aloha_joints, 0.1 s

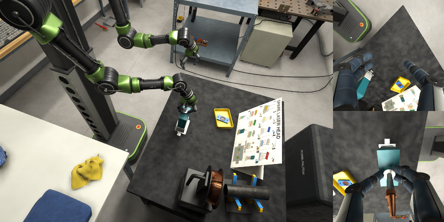R joints -25 20 72 -16 -56 -154, 603 -4 187, -3 0 -100, -100 -6 3, 17, tips 0 -18 144, 12 16 146, -12 17 146. L joints 8 3 105 -22 -74 -145, 524 320 254, 0 -1 -100, 74 68 -1, 70, tips 0 44 145, 12 -43 147, -12 -43 147. Torso joints 843. Base. Camera 664 -604 1054, -16 53 -83, 94 34 4
[0.132, 0.047, 1.828, -0.388, -1.297, -2.535, 0.55, 0.000, 0.044, 0.145, 0.012, -0.043, 0.147, -0.012, -0.043, 0.147, -0.434, 0.341, 1.250, -0.271, -0.974, -2.690, 0.14, 0.000, -0.018, 0.144, 0.012, 0.016, 0.146, -0.012, 0.017, 0.146, 0.843, 0.000, 0.000, 0.000]

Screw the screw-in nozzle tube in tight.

[0.133, 0.047, 1.828, -0.388, -1.296, -2.535, 0.56, 0.000, 0.044, 0.145, 0.012, -0.044, 0.147, -0.012, -0.043, 0.147, -0.487, 0.408, 1.146, -0.581, -1.205, -2.044, 0.02, 0.000, 0.008, 0.131, 0.012, -0.005, 0.137, -0.012, -0.004, 0.137, 0.843, 0.000, 0.000, 0.000]
